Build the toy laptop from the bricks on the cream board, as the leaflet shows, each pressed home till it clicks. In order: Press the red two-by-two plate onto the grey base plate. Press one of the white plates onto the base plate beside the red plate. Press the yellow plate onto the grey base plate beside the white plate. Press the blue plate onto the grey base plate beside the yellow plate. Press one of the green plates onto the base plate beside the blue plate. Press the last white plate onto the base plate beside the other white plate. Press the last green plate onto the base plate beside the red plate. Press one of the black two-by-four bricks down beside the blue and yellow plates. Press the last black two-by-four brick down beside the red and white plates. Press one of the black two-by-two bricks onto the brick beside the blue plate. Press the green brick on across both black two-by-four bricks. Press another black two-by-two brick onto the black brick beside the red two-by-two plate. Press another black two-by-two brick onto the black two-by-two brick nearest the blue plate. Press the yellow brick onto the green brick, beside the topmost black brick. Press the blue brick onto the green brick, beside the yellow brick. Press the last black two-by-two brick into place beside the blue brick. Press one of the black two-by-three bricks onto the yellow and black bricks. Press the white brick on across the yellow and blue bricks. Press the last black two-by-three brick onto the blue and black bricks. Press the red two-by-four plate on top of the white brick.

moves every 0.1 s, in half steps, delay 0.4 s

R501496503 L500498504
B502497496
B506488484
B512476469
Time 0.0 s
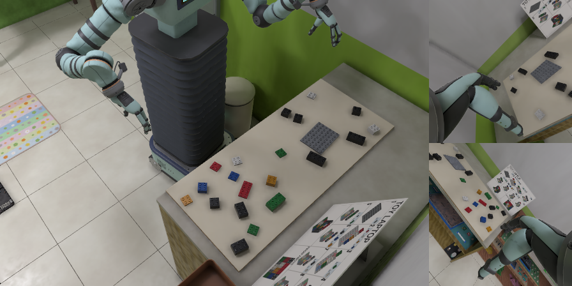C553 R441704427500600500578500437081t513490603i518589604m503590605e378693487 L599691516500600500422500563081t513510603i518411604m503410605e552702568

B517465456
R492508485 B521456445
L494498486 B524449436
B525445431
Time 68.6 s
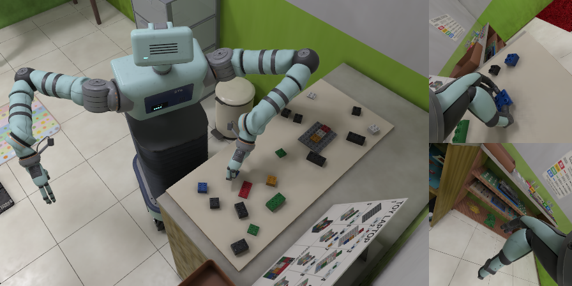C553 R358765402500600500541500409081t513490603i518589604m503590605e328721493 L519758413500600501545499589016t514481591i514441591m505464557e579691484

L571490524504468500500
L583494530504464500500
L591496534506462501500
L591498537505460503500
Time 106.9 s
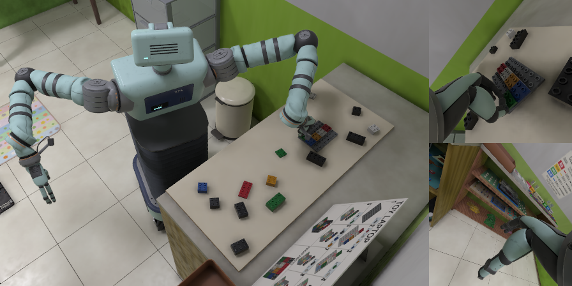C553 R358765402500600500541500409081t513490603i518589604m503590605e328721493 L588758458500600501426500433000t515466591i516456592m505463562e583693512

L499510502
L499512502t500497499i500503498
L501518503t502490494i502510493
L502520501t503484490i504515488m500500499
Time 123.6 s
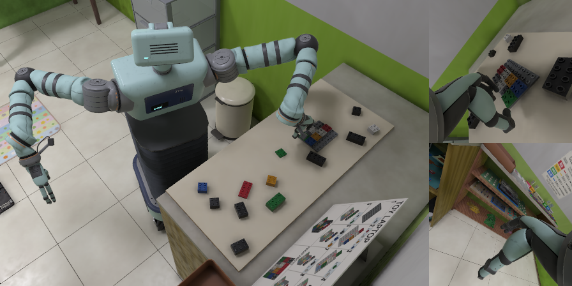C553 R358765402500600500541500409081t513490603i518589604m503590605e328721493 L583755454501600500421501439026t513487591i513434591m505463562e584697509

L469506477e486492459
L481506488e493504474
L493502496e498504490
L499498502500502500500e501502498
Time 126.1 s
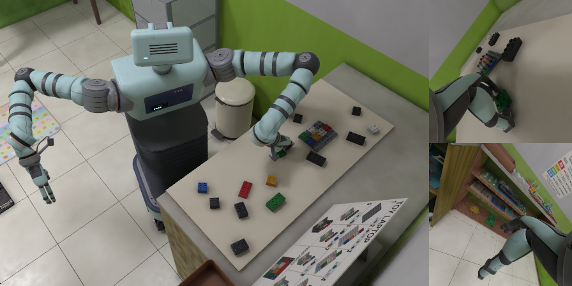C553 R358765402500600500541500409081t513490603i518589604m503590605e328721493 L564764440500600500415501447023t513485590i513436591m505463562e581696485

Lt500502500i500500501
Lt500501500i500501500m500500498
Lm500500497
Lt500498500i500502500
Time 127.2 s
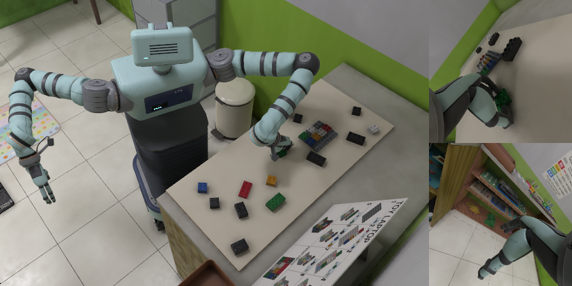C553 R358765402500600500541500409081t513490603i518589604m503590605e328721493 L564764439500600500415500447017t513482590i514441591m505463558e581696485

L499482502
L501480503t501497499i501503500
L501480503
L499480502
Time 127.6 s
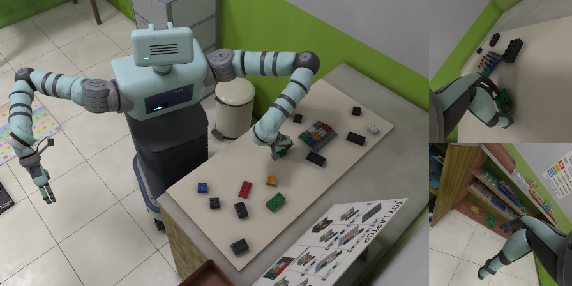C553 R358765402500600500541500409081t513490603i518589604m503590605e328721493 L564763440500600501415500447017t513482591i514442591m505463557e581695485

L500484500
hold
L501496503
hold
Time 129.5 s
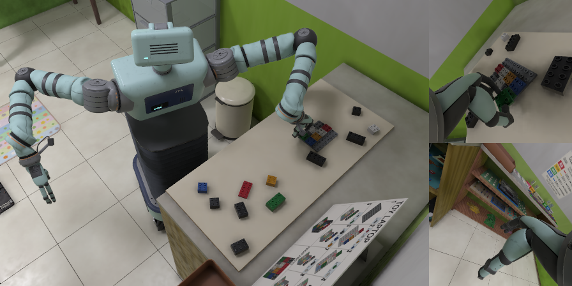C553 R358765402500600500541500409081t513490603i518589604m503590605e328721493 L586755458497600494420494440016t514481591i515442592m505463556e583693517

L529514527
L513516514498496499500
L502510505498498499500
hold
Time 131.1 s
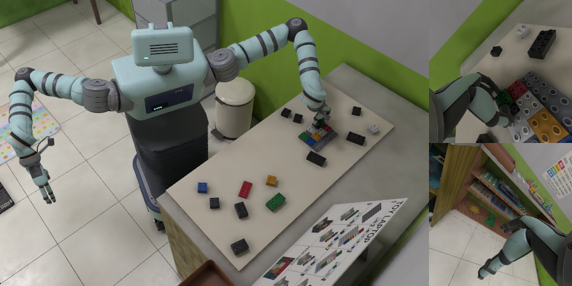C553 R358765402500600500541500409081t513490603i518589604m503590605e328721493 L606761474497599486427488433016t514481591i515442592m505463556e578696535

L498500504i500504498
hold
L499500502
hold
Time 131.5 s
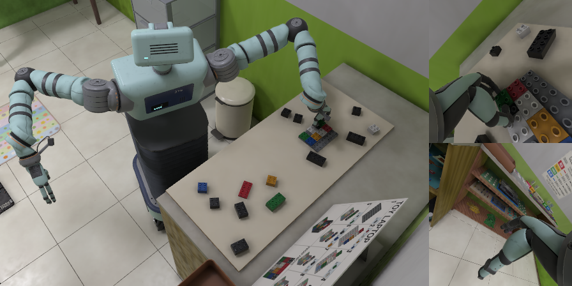C553 R358765402500600500541500409081t513490603i518589604m503590605e328721493 L606761474497599486427488433016t514481591i515441592m505463556e578696535

Lt500499500i500503499
L499498502i500501500
L499496502t500501500i500499500
Lt500502500
L499496502t500503500i500498500
L497490501507502499500t500503500i500497500
L498484499515504497500t500496500i500503500m500500506
L498484499519504494500i500505500
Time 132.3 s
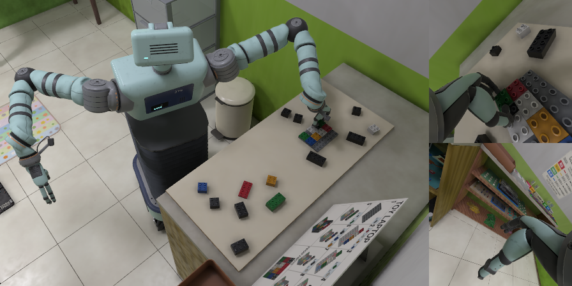C553 R358765402500600500541500409081t513490603i518589604m503590605e328721493 L606761474497599486427488433017t514482591i514441591m505463556e578696535

L498486499516502495500
L500490500511500497500t500496500i500505500
L499494502i500505500
L498496504500500500500i500505500
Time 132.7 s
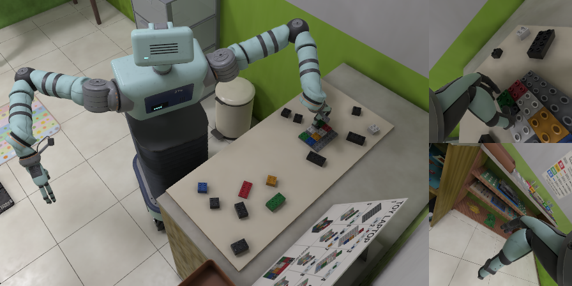C553 R358765402500600500541500409081t513490603i518589604m503590605e328721493 L606759474498600494426495433018t514482591i514440591m505464559e579696533

Lt501498500i501505500
Lt501497500i501505500
Lt500496500i500505500
Lt500496500i501505500
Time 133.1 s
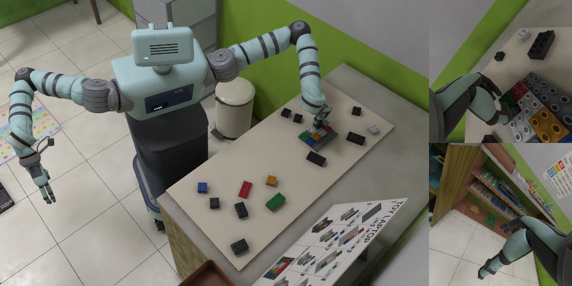C553 R358765402500600500541500409081t513490603i518589604m503590605e328721493 L606758474500600501425501433010t514477591i515447592m505463562e580695530

Li501505500
Lt500497499i501505499
Lt500496499
Lt500496500
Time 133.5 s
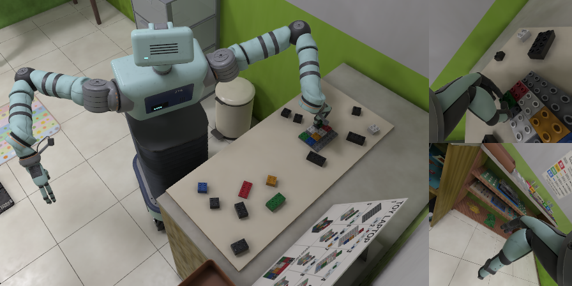C553 R358765402500600500541500409081t513490603i518589604m503590605e328721493 L606758474500600500425500434004t515474591i515452592m505463562e580695530

Lt500496500i500501500
Lt500496500
Lt500495500
Lt500499500
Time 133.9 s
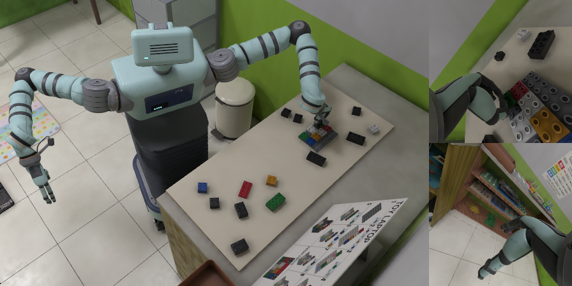C553 R358765402500600500541500409081t513490603i518589604m503590605e328721493 L606758474500600500425500434000t515470590i516457591m505463562e580695530

Lt500498498i500503498m500500499
L502498501m500500497
L502500501
L499504502m500500497
L498508504m500500498
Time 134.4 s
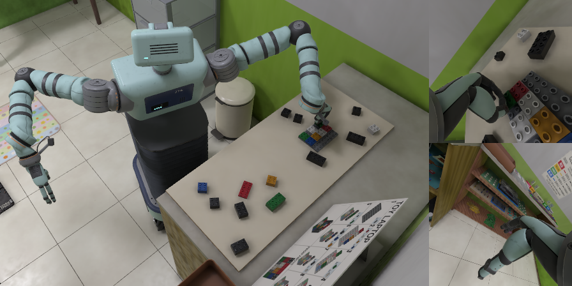C553 R358765402500600500541500409081t513490603i518589604m503590605e328721493 L606758474500600500425500434000t515467591i516457592m505463562e580695530

L499510502m500500498
L499510502
L499516502t502491496i502508495
L500520500t503485491i503514490m500500499
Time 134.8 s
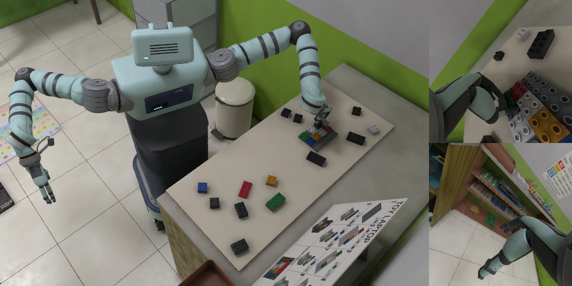C553 R358765402500600500541500409081t513490603i518589604m503590605e328721493 L606759474500600500425500434000t514467590i516458591m505463559e580695530

L499524502t503482489i504517488m500500498
L501528503m500500497
L501530503i504517489
L501526503m500500498
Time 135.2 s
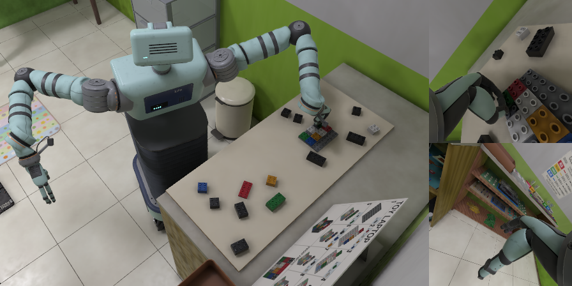C553 R357765402500600500541500409081t513490603i518589604m503590605e328721493 L606761474500600500425500433000t514466589i516458590m505463557e580695529

L501508503i504517489m500499498
L501490503
L499482502t502489494i502509494m500500501
L498480504t500503499i499493499m500502504
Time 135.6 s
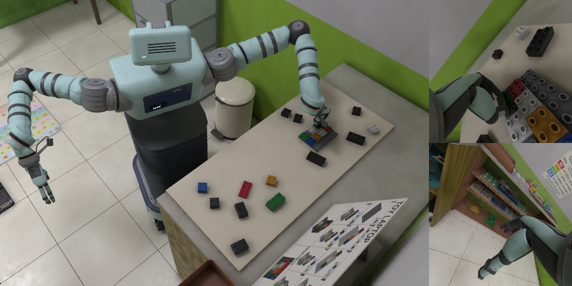C553 R357765402501600500541500409081t513490603i518589604m503590605e328721492 L606761474500600499425500434000t514466588i516458589m505463555e581695529

Lt500513500i498482501m500501507
Lt500515501i498482501m500500505
L500496500m500500503
Li499495500m500500503
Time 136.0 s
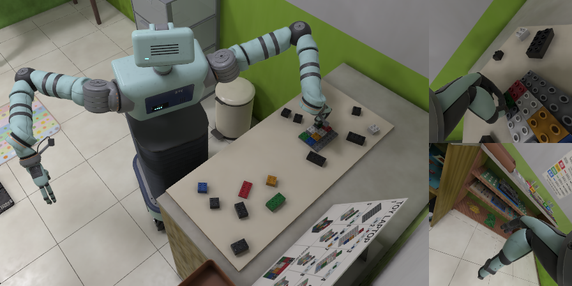C553 R358765402500600500541500409081t513490603i518589604m503590605e328721493 L606759474500600500425500434000t514466590i516458591m505463554e580696530

L498496499t499504500i499497500m500500503
L496486491t499508500i499493500
L493478478500496500500
L488480451500490500500
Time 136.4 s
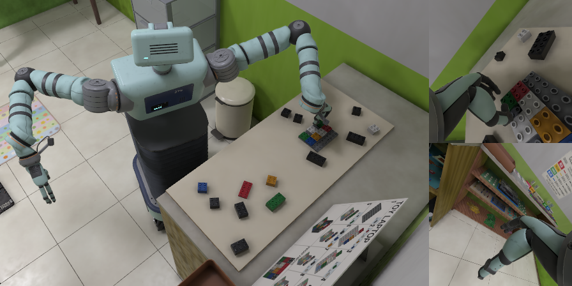C553 R358765402500600500541500409081t513490603i518589604m503590605e328721493 L606758474500600500425500434015t514480590i514440591m505464560e580695530

L481486424500488500500e515490411
L477492411500486500500
L475492406500486500500
L473498405500486500500
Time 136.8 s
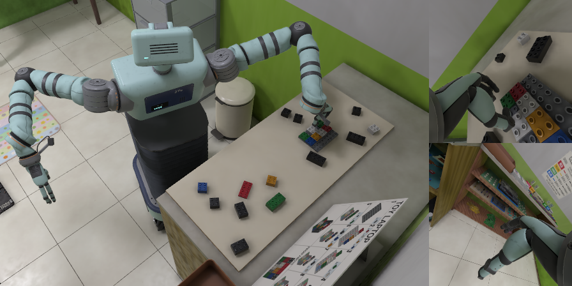C553 R358765402500600500541500409081t513490603i518589604m503590605e328721493 L605755470500600500427500432026t513487590i513434591m505464562e581695528

L473500409498486499500
L478502421498486499500e484500406
L484504435498486499500
L488508455498490499500
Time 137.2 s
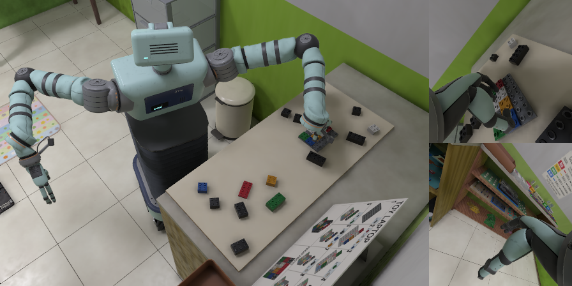C553 R358765402500600500541500409081t513490603i518589604m503590605e328721493 L600754450500600501435500424027t513488590i513433591m505464562e583693507

L492512473
L497508489500498500500
hold
hold
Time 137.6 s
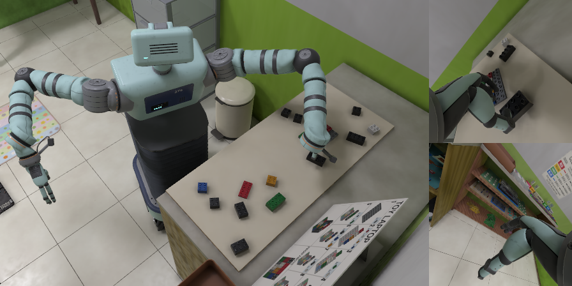C553 R358765402500600500541500409081t513490603i518589604m503590605e328721493 L596755433500600501443501418027t513488590i513433591m505464562e580693487

hold
hold
L499502506t500499500i500501500
L499508511i500502500m500500499
L498510508i500501500m500499500
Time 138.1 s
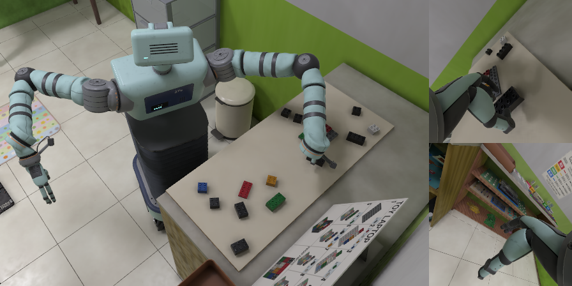C553 R358765402500600500541500409081t513490603i518589604m503590605e328721493 L595757431500600501444501417027t513488590i513433591m505464562e579695482

L500510504m499500500
L501510503m500500501
L499510502t500498500i500502500
L499508502m500500499
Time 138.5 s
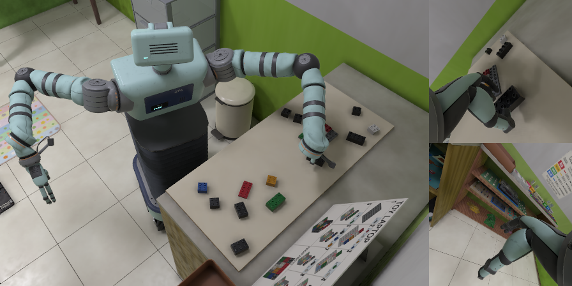C553 R358765402500600500541500409081t513490603i518589604m503590605e328721493 L595758432500600501444501417026t513487590i513434591m505464562e580695483

L501506503m500500499
L501502503i500502500
L499500502t500497499i500504499m500500499
Lt500501500i500501500m500500501
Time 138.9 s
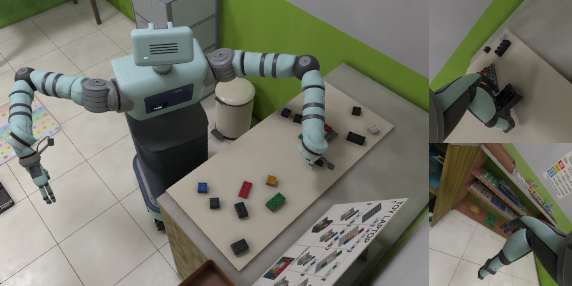C553 R358765402500600500541500409081t513490603i518589604m503590605e328721493 L595761432500600501444501417024t513486590i513435591m505463563e580697483

Lt500498500i500503500m500500499
Lt501496500i501505499m500500497
Lt501494499i501506498m500500497
Lt501494499i501506499m500500497
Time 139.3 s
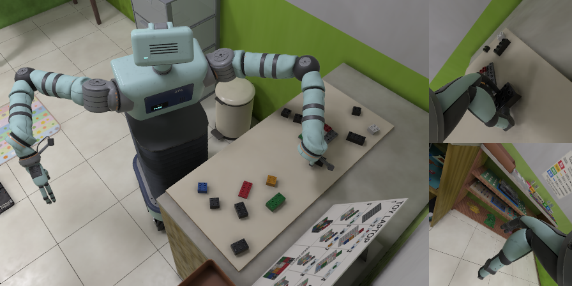C553 R358765402500600500541500409081t513490603i518589604m503590605e328721493 L595762432500600501444501417021t513484590i514438591m505463561e580697483

Lt500494499m500500497
hold
Lt500494498i501506498m500500497
hold
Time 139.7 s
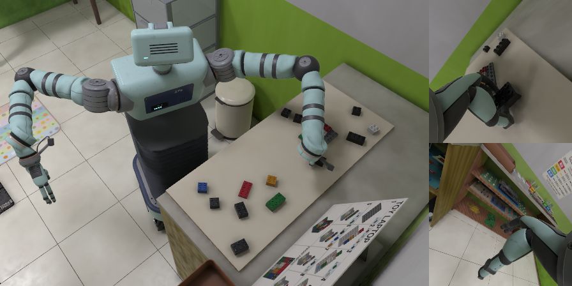C553 R358765402500600500541500409081t513490603i518589604m503590605e328721493 L595762432500600501444501417017t514482590i514442590m505463559e580697483

Lm500500498
L501494503498502499500
L501490503500506500500m500499498
L499488502500516500500
L499486502500528500500
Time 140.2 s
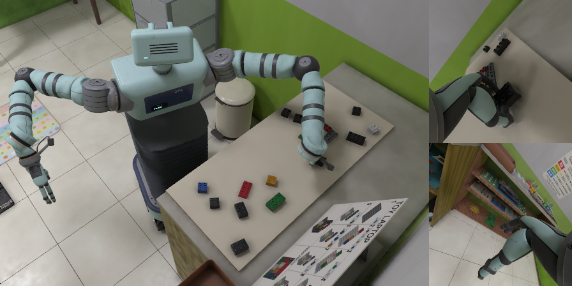C553 R358765402500600500541500409081t513490603i518589604m503590605e328721493 L595762432500600501444501417016t514481590i514441591m505463555e580697483

L500484504500536500500
L500480504500538500500
L502476505499538502500
L504474509500538500500
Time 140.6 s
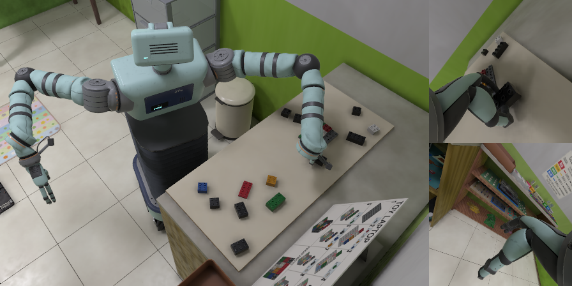C553 R358765402500600500541500409081t513490603i518589604m503590605e328721493 L595761432500600501437501422017t514481590i514441591m505462553e581696484

L506472514500538500500
L509472518500538500500
L509474521500538500500
L511476526500536500500
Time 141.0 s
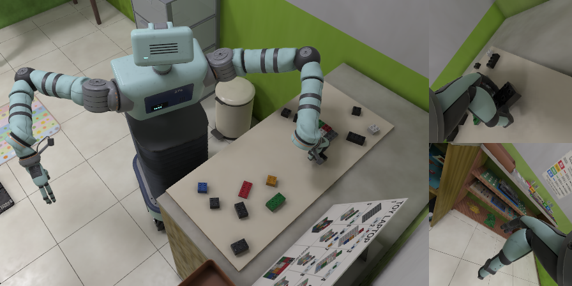C553 R358765402500600500541500409081t513490603i518589604m503590605e328721493 L595756433500600500417500444017t514481590i514441591m505462553e581694490

L514476530500536500500
L514480533500538500500
L514486533500538500500
L514492530500538500500
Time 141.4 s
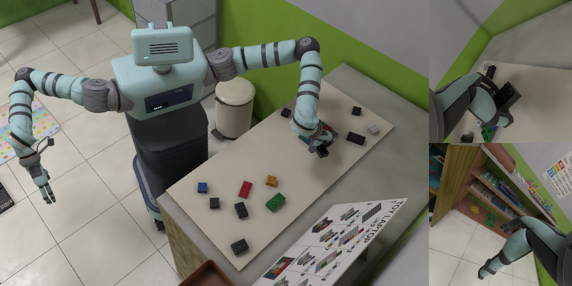C553 R358765402500600500541500409081t513490603i518589604m503590605e328721493 L597751436501600500405501470017t514481590i514441591m505462553e582691500

L511502526500538500500
L509512521500536500500
L507516517500536500500
L505518512499538502500
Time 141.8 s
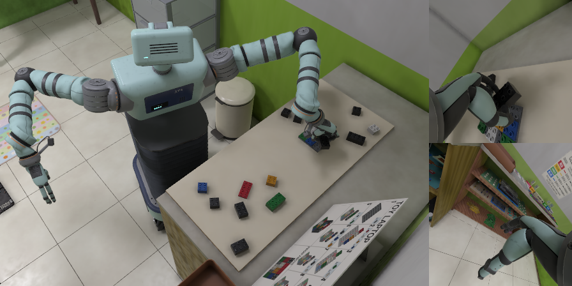C553 R358765402500600500541500409081t513490603i518589604m503590605e328721493 L601748443501600500400501498017t514481590i514441591m505462553e583692515

L503518508499538502500
L502516505500538500500
L500514504500538500500
L499512502498536499500
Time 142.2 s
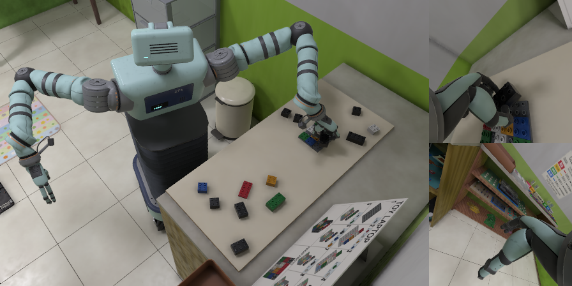C553 R358765402500600500541500409081t513490603i518589604m503590605e328721493 L602751447501600500404501527017t514481590i514441591m505462553e581694526

L499510502498536499500
L499508502499538502500
L501504503499532502500
L501504503500520500500
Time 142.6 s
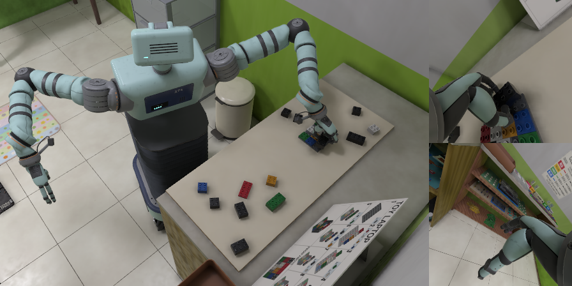C553 R358765402500600500541500409081t513490603i518589604m503590605e328721493 L603755448501600500416501554017t514481590i514441591m505462553e579695533

L499504502500510500500
hold
hold
hold
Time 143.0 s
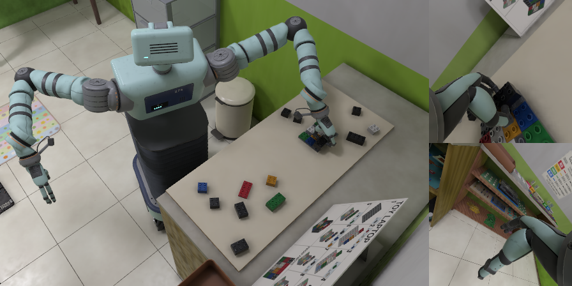C553 R358765402500600500541500409081t513490603i518589604m503590605e328721493 L603757447501600500430501572017t514481590i514441591m505462553e578696537

L497498505
L496500507499502502500
L497502505
L498502504
L498500504
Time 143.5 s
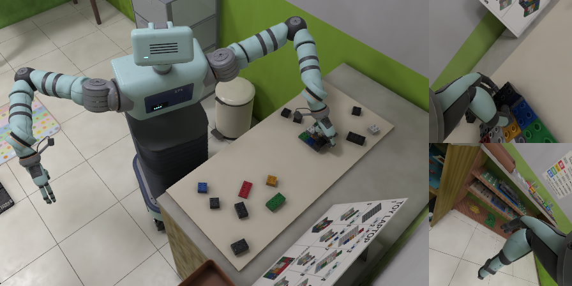C553 R358765402500600500541500409081t513490603i518589604m503590605e328721493 L603758448501600500434501575017t514481590i514441591m505462553e578696537

L498500504
hold
L499500502
L499500502
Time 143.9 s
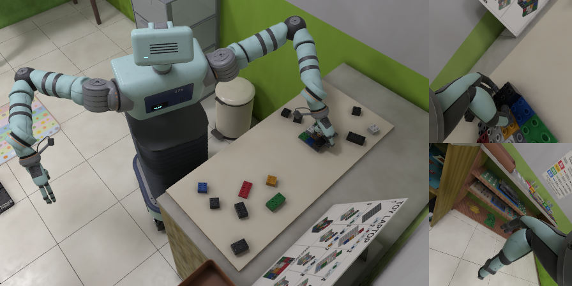C553 R358765402500600500541500409081t513490603i518589604m503590605e328721493 L602759448500600499434500575017t514481590i514441591m505462553e577696538

L499502502
hold
hold
L500498500t500496499i500505498
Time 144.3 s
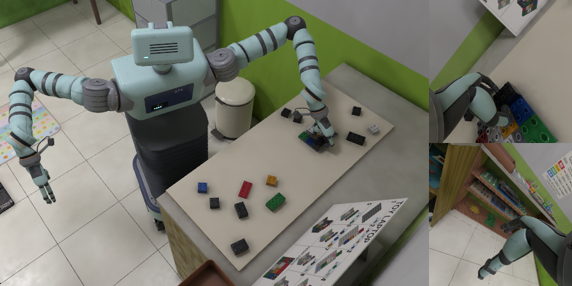C553 R358765402500600500541500409081t513490603i518589604m503590605e328721493 L602760449500600499434500575017t514481590i514441591m505462553e577696538

L500496500t500499500i500502500
Lt500501500i500499500
Lt500502500
L499490502t500502500i500498500e501508503
L499484502t500503500i500498500
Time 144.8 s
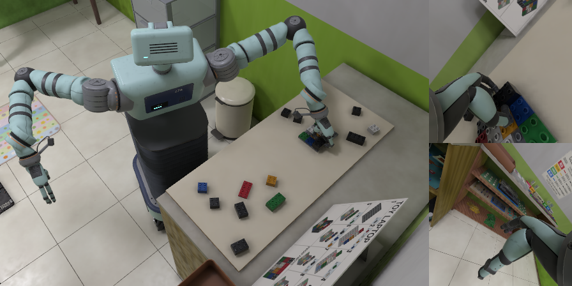C553 R358765402500600500541500409081t513490603i518589604m503590605e328721493 L602760449500600499434500575017t514481590i514441591m505462553e577696538

L499482502i500498500
L499484502t500497500i500503500m500501509
L497482501501500498500t500495500i500505500
L497484501503500499500
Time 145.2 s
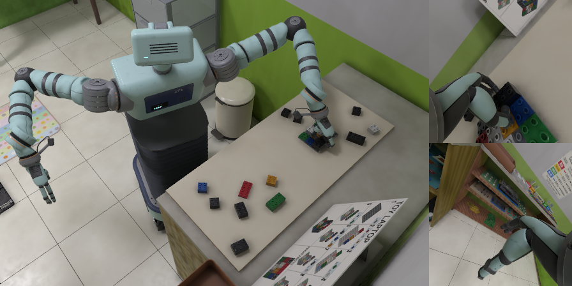C553 R358765402500600500541500409081t513490603i518589604m503590605e328721493 L602759448500600500434500575019t514483591i514439591m505462553e577696538

L499490502t501497500i501505500m500500503
Lt501498500i501505500
Lt501498500i501505500
Lt500497500i500505500
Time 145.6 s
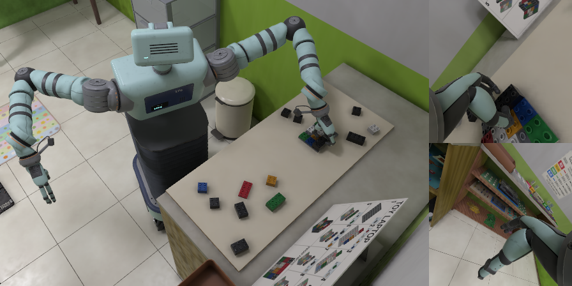C553 R358765402500600500541500409081t513490603i518589604m503590605e328721493 L602756448500600500434500575017t514482591i514441591m505464559e577697539

Lt500497500i500505500
Lt500496500i500505500
Li501505500
Lt500496500i501505500
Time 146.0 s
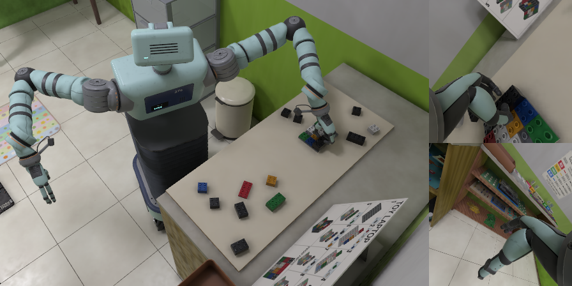C553 R358765402500600500541500409081t513490603i518589604m503590605e328721493 L602755448500600501434499575011t515478591i515446592m505464562e577697539

Li501505500
Lt500497500i500504500
Lt500496500
Lt500495500
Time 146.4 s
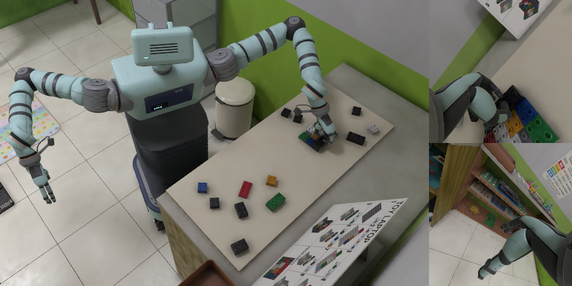C553 R358765402500600500541500409081t513490603i518589604m503590605e328721493 L602755449500600501434499575004t515474591i515452592m505464562e577697539

Lt500495500
Lt500495500
Lt500497499i500501499
Lt500495497i501506497m500500499
